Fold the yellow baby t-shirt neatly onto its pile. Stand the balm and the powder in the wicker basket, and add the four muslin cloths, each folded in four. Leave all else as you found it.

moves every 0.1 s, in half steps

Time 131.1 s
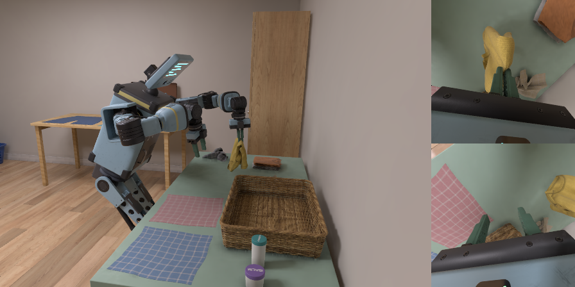C514 R486600609518596522542472586059e417561544 L538601667508600499599492507004e491552733

Le500496498 B553512500
B548510500
L496496501500500500500 B537508500
B522505499
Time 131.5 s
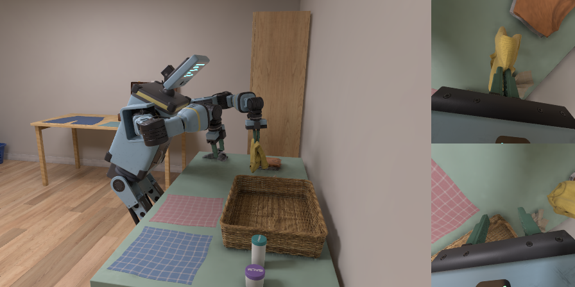C514 R506601610518596522542472586059e438561545 L558602668508600499599493507004e512552734

hold
hold
hold
hold
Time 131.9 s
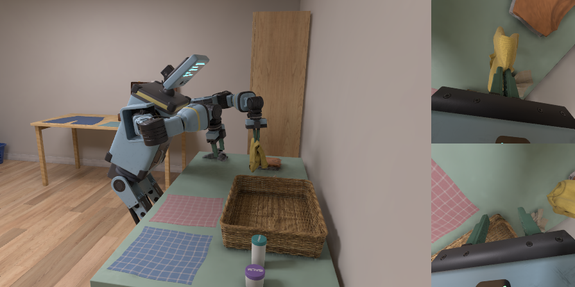C514 R505600610519596522542472586059e440561545 L557601667508600499599492507004e514552734

hold
hold
hold
hold
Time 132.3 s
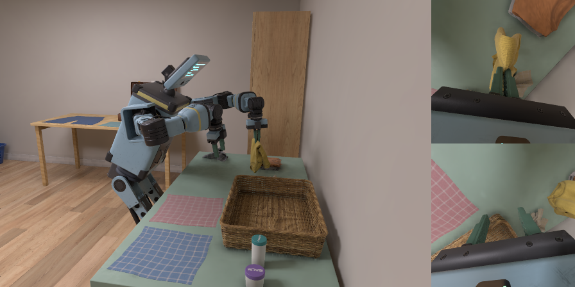C514 R506600610518596522542472586059e440561545 L558601668508600499599492507004e514552734

hold
hold
hold
hold
